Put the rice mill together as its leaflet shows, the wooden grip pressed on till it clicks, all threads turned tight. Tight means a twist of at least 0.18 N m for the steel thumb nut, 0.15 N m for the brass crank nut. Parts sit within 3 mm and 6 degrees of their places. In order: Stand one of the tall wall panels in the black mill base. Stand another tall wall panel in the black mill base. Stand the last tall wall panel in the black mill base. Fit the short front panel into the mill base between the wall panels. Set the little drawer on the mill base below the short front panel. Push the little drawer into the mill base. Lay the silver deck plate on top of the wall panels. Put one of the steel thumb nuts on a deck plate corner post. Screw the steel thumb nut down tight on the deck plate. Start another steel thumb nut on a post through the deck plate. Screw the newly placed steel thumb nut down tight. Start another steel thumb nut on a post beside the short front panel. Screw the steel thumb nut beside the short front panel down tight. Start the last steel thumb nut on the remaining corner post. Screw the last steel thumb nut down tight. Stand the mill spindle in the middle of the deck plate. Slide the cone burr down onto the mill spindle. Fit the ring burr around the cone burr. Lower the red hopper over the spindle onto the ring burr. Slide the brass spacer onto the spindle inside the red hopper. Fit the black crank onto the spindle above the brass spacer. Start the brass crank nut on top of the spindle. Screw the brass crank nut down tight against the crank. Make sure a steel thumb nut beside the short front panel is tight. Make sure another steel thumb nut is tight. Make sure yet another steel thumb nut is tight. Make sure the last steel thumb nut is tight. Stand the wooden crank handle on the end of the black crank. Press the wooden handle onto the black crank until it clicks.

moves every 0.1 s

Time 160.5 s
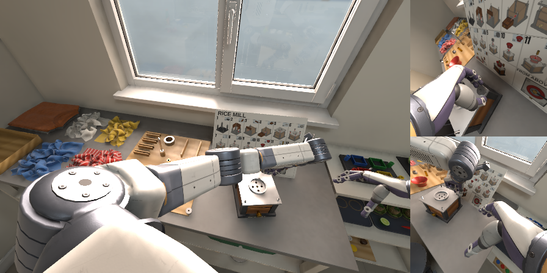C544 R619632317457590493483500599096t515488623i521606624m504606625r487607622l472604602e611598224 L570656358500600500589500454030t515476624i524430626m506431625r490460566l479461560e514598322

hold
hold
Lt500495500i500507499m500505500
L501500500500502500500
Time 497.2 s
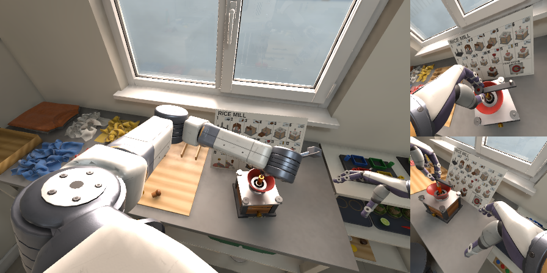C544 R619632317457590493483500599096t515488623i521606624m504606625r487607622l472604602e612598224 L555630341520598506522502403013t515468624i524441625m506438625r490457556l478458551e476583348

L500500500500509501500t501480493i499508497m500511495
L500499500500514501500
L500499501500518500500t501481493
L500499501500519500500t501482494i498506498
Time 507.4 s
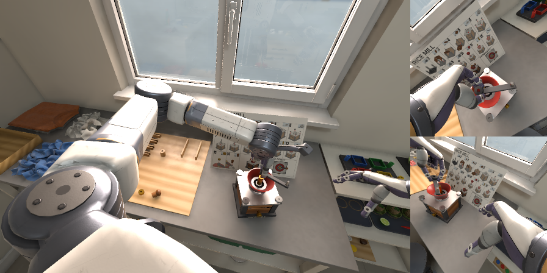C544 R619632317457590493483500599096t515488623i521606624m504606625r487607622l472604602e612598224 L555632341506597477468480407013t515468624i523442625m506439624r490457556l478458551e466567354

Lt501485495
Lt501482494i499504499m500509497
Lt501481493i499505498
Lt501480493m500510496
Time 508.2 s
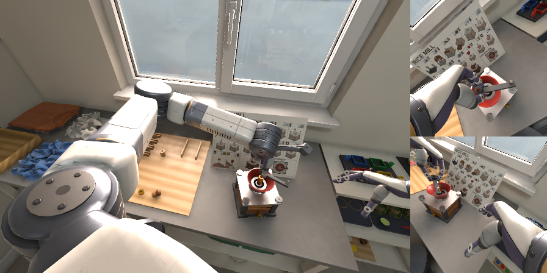C544 R619633317457590493483500599096t515488623i521606624m504606625r487607622l472604602e612598224 L555632340505597477468480407012t515467623i523442625m506438625r490457556l478458551e465567353

L500492500
Lt501482493
L500498500t500483494i499506498
Lt500484495m500511496
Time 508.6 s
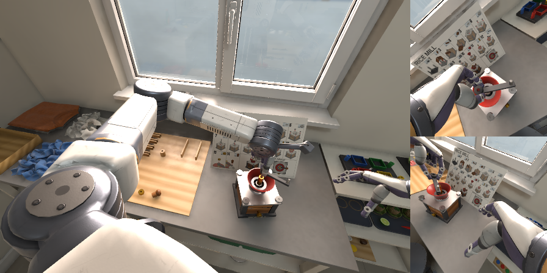C544 R619632317457590493483500599096t515488623i521606624m504606625r487607622l472604602e612598224 L555630340505597477468480407012t515467623i523442625m506438625r490457556l478458551e465566354

Lt500485495i499505498
Lm500510496
Lt500486495
L499500500501497499500i499504499e502497500
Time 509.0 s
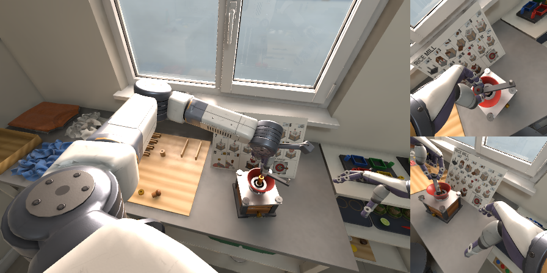C544 R619632317457590493483500599096t515488623i521606624m504606625r487607622l472604602e612598224 L555630340506597477469480407013t515468623i523441625m506438625r490457556l478458551e465566354

L499500500503492498500t500485495i499505498
L500500500504488497500t500483494i499506498m500511495
L500500500505486497500i499507498m500512495
L500500500505486497500t500482494
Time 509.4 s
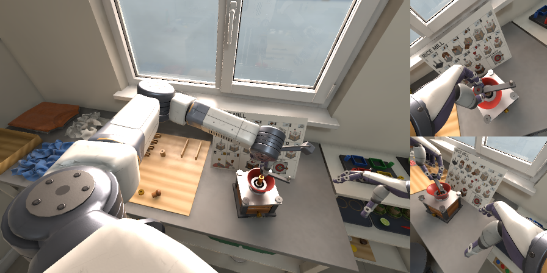C544 R619633317457590493483500599096t515488623i521606624m504606625r487607622l472604602e612598224 L555630341512598484483486403013t515467623i524442625m506438625r490457556l478458551e467566353

L499500499505486497500
L499500499505486496500t500483494i499506498
L500500500505486496500t500484495i499505498m499510496
L500501500505486497500t500485495i499504498m499509496
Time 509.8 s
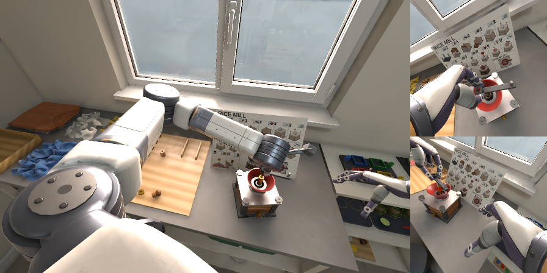C544 R619633317457590493483500599096t515488623i521606624m504606625r487607622l472604602e612598224 L555630341519598493501493400013t515468623i524442625m506438625r490457556l478458551e470569353

L500501500505485497500t500486496m499510496
L500501499506485497500t500487496i499504499m500510496e514504498
L500500500506486497500t500485495i499505499
L500500499504489497500t500484494m500511495
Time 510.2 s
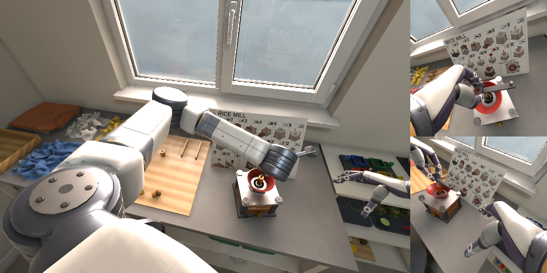C544 R619633317457590493483500599096t515488623i521606624m504606625r487607622l472604602e612598224 L555631341523597504520500402013t515468624i524442625m506438625r490457556l478458551e476571352

L500500500502494498500t500485495i499505498
Lt500486495i499504498m500510495
Lt500487496m500510496
Lt500486496
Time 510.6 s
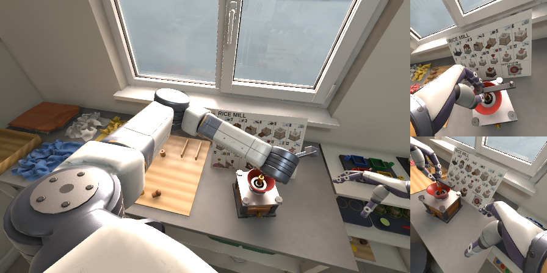C544 R619633317457590493483500599096t515488623i521606624m504606625r487607622l472604602e612598224 L555631341524597506523500403013t515468624i524442625m506438625r490457556l478458551e477572351

L500500500t500481494i499506498m499512495
L499503500500500499500
L499506500500500497500t500482494
L499508500t500484494
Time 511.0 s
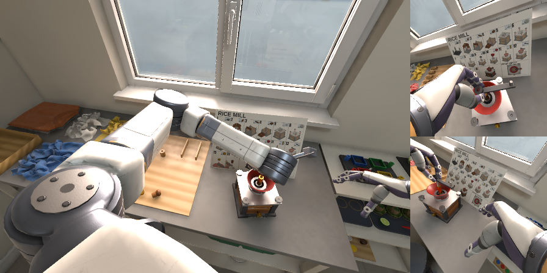C544 R619633317457590493483500599096t515488623i521606624m504606625r487607622l472604602e612598224 L555632341526596506523500403012t515467624i524442625m505438625r490457556l478458551e476573351

L500507500t500485494i499505498m500511495
L500505500t500486495
Li499504499
Lt500482494i499505498m500512495
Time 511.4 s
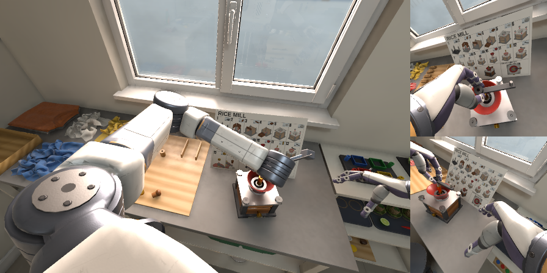C544 R619633317457590493483500599096t515488623i521606624m504606625r487607622l472604602e612598224 L555634341527596506523500403013t515468623i524442625m505438625r490457556l478458551e476574351

Lt501480493i499506498m500513494
hold
L500501500500500499500t501481493
L500504500
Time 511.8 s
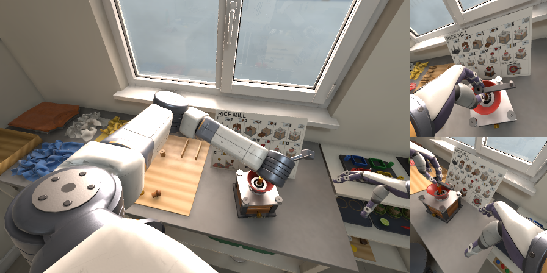C544 R619633317457590493483500599096t515488623i521606624m504606625r487607622l472604602e612598224 L555634341527596506523499403012t515467623i524442625m506438625r490457556l478458551e476574351

L500507500500501498500t500482494m500512495
L500508501
L499506500
L499503500t500484495i499505499
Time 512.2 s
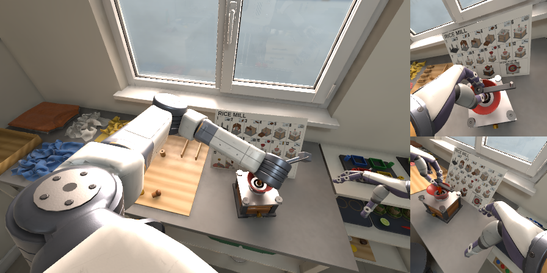C544 R619633317457590493483500599096t515488623i521606624m504606625r487607622l472604602e612598224 L555637341529596506522499402012t515467624i524442625m506438625r490457556l478458551e475576351

Lt500485495i499504499m500511495
Lt500486495m500510496
Lt500487496i499503499m500509497
L500500500t500489497i499502499m499508497
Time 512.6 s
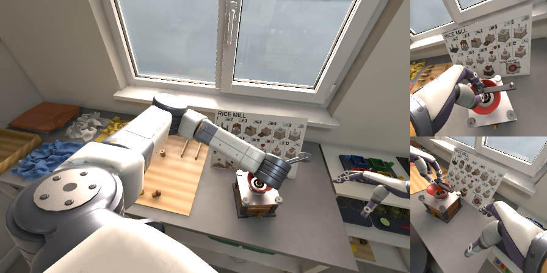C544 R619633317457590493483500599096t515488623i521606624m504606625r487607622l472604602e612598224 L555637342529596506522499402013t515468624i524442625m507437625r490457556l478458551e475576351

L500502500500499500500m499509496
L500505500
L500507500
L500508500500500499500t501487496i499503499m500510496
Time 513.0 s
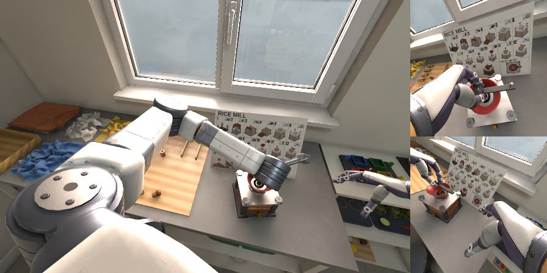C544 R619633317457590493483500599096t515488623i521606624m504606625r487607622l472604602e612598224 L555639342529596506523499403013t515468624i524442625m506438625r490457556l478458551e475577350

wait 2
Lt501486496i499504499
Lt501485495
hold
Lt500486495
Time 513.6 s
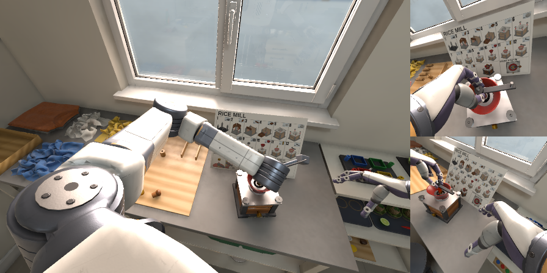C544 R619633317457590493483500599096t515488623i521606624m504606625r487607622l472604602e612598224 L555640342529595506523499403013t515468624i523441625m507438625r490457556l478458551e475577350

Rt500505501i500495501m500495500r500495500l500497502 Lt500493498i500502499m500505498
Lt500501500i500501500m500501500
Rt500505501i500493501m500495500r500495500l500497502 Lt500502500i500498500m500498500
Rt500506500i500494500m500495500r500495500l500496502 Lt500504500i500495500m500496500
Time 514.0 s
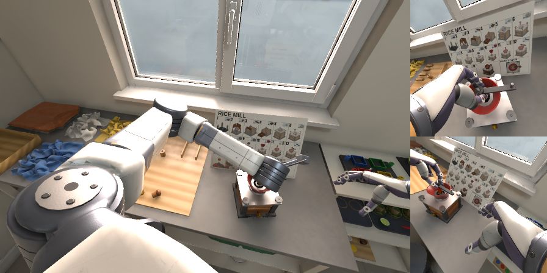C544 R619633317457590493483500599091t515494624i521598626m504601625r488601622l472601604e612598224 L555640342529595506523499403017t515470624i524440625m507436625r490457556l478458551e475577350

Rt500506500i500495500m500495500r500495500 L500493500t500510500i501486500m500489500r500501502l500501501e501494502
Rt500505500i500496500m500495500r500495500l500497501 L500480500t500511500i500485500m500488500r501503503l501503503e499488504
Rt500505500i500495500m500495500r500495500 L491471501499498501500t500507500i500490500m500493500r500502506l500501504e493484505
Rt500506500m500495500r500495500 L476473501499497502500r500501504l500501503e481486505
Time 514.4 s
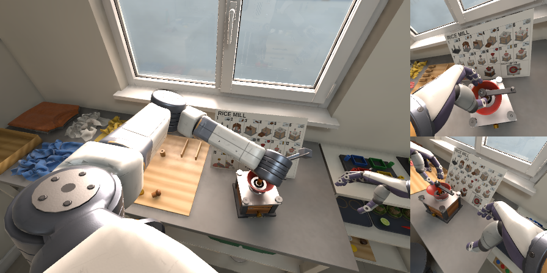C544 R619633317457590493483500599077t515501624i521592626m504594625r488594622l472597606e611598224 L553632342529596506524499403040t515480624i524426625m507425625r490460561l478460554e474574351

Rt500506500i500496500m500495500r500495500l501491504 L459486502499495503500r500500503l500500502e468491505
Rt500505500i500495500m500495500r500495500l501485504 L448504503498493503500r500500502l500500503e460499502
Rt500505500m500495500r500495500l501488503 L443516504498492503500r500500502e456503499
Rt500505500i500496500m500495500r500495500 L441522504498492504500r500500502l501500502e454502497
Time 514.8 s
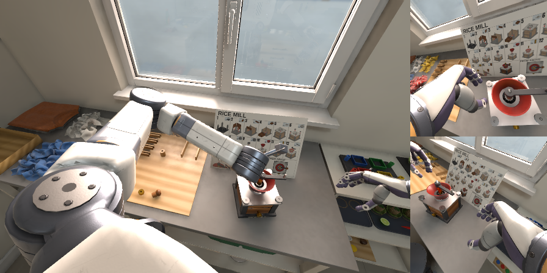C544 R619632317457590493483500599066t515507624i521587625m504589625r488589622l473584610e612598224 L536633343525597506531498405040t515480624i524425625m507425625r490460563l478460557e460572352

Rt500505500i500495500m500495500r500495500l500497499 L442521504498493504500r500500502l501500502e454501494
Rt500504500m500495500r500495500 L442522503498492504500r500500502e455500492
Rt500505500i500495500m500495500r500495500l499496500 L442521503498492504500r500500502l500500501e454498490
Rt500504500i500495500m500495500r500495500l499495500 L441522503498492504500e454495488
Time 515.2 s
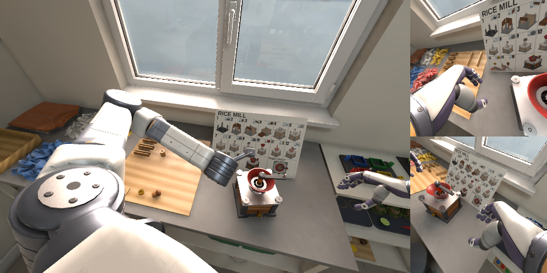C544 R619632317457590493483500599053t515513624i521581625m504582625r488582622l472580609e612598224 L511642344519598506542497409040t515480624i524425625m507425625r490460566l479460559e442572350

Rt500504500i500495500m500495500r500495500l500494500 L441521504498492504500
Rt500504500i500495500m500495500r500495500l500495500 L442521504498492504500
Rt500504500i500495500m500495500r500495500l500494500 L442521504498493504500
Rt500504500i500495500m500495500r500495500l500495500 L441522504498493504500
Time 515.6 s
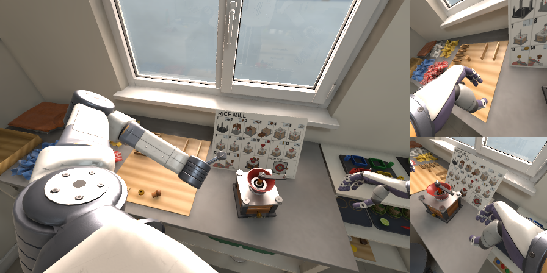C544 R619633317457590493483500599042t515518624i521574626m504575625r488575622l472572609e612598224 L488650346514599505551497414040t515480624i524425625m507425625r490460566l478460559e425569344

Rt500504500i500495500m500495500r500495500l500495500 L441522504498492504500
Rt500504500i500495500m500495500r500495500l500495500 L442521504498492504500
Rt500504500i500495500m500495500r500495500l500495500 L442521504498492504500
Rt500504500i500494500m500495500r500495500l500495500 L442521503498492504500
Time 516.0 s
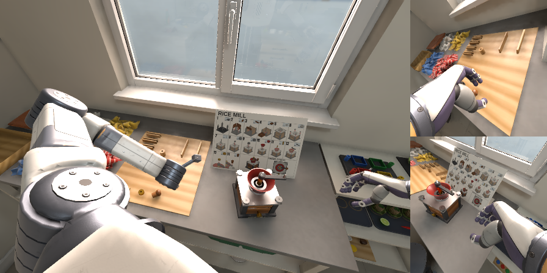C544 R619633317457590493483500599033t515522624i521569626m504570625r488570622l472566609e612598224 L468658347509600504559498419040t515480624i524425625m507425625r490460566l478460559e411564336

Rt500504500i500494500m500495500r500495500l500495500 L442521503498492504500
Rt500504500i500494500m500495500r500495500l500495500 L441521504498493504500
Rt500505500i500494500m500495500r500495500l501495500 L441521504498493504500
Rt500505500i500494500m500495500r500495500 L442521504499492504500
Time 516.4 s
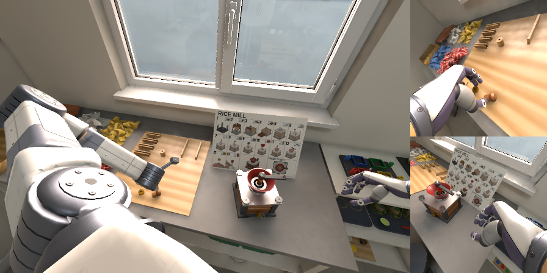C544 R619633317457590493483500599021t515527624i521561626m504564625r488563622l472560609e612598224 L446666349504600501566499425040t515480624i524425625m507425625r490460566l478460559e404559330

Rt500505500i500494500m500495500r500495500 L448519503499493503500
Rt500505500m500495500r500495500l500499500 L459515503499494503500
Rt499505500m500495500r500496500 L474509502
Rt499505500 L488504501
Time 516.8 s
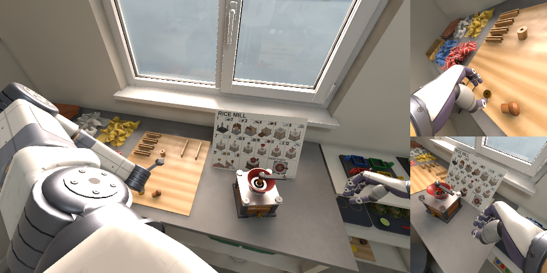C544 R619633317457590493483500599008t515534624i521556626m504557625r488557622l473558609e612598224 L429672350500600500572500431040t515480624i524425625m507425625r490460566l478460559e401557328

Rt500505500
Rt500504499i500498499m500499499
Rt501510497i500494498m500497499
Rt500501500i500501500m499500500
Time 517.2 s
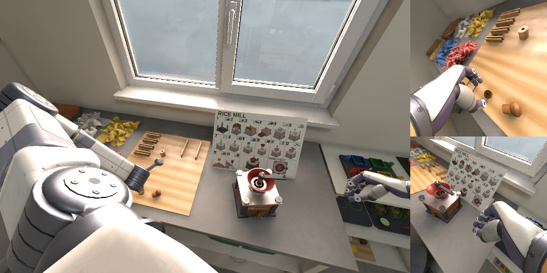C544 R619633317457590493483500599000t515541623i521552625m504554625r488556622l473558609e612598224 L428672350500600500572500431040t515480624i524425625m507425625r490460566l478460559e401557327

Ri500502501m500501501 L500500500
L500504499
L501511498
L502518497
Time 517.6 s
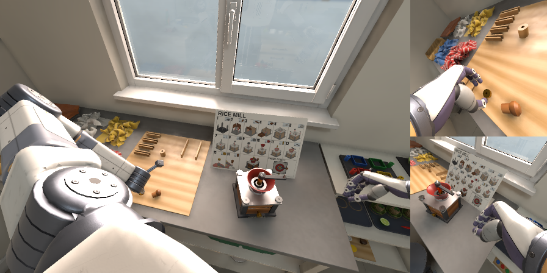C544 R619633317457590493483500599002t515538624i521555626m504555626r488556622l473558609e612598224 L428674349500600500572500431040t515480624i524425625m507425625r490460566l478460559e402558328

L501521498
L500520499
L500517500
L500511500
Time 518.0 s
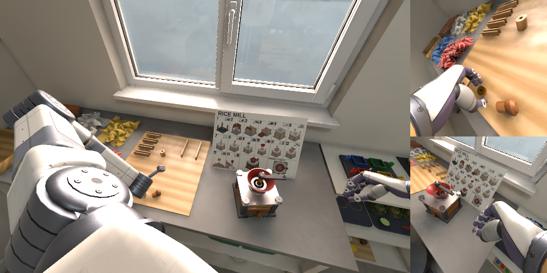C544 R619633317457590493483500599002t515538624i521555626m504555626r488556622l473558609e612598224 L429681349500600500572500431040t515480624i524425625m507425625r490460566l478460559e406563331

hold
L500501499
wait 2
Lt500495500i500506500m500506500
Lt500489500i500512500m500512500
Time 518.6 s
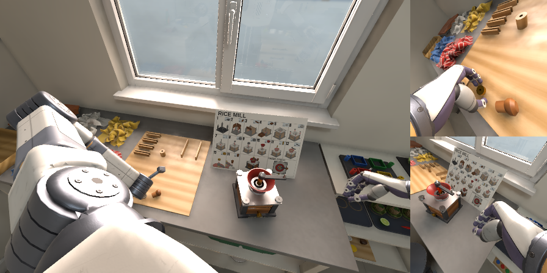C544 R619633317457590493483500599002t515538624i521555626m504555626r488556622l473558609e612598224 L429683349500600500572501431038t515479624i524427625m507427625r490460566l478460559e406564332

Lt500489500i500512500m500512500
Lt500490501i500512500m500511500
Lt500497501i500501500m500505500
Lt500498499i499502499m500501499
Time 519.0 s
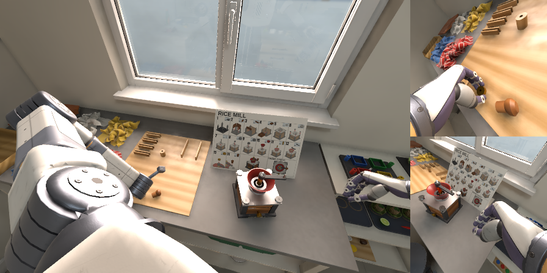C544 R619633317457590493483500599002t515538624i521555626m504555626r488556622l473558609e612598224 L429682349500600501572501431019t515472625i525437626m507439626r490460566l478460559e406564332

Lt501491496i498505497m499503497r500500498l501500499
Lt502485495i498508497m499506497r500500497l501500497
Lt502489496i499506498m500504498
Lt502489497i499507498m500505498r500500497l501500497
